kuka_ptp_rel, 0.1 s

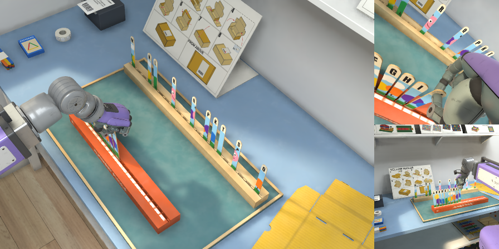R joints -16 101 14 -6 -67 8, 614 159 146, -5 -3 -100, 99 15 -6, 0, tips 18 40 103, 20 51 102, 7 33 70, -8 28 64, -17 31 56. Torso joints 523. Base. Camera 464 -601 1101, 27 58 -77, 92 -38 4

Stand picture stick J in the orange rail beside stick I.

PTP_REL {A1 -0.05, A2 -0.26, A3 -0.6, A4 -0.04, A5 0.25, A6 0.08}
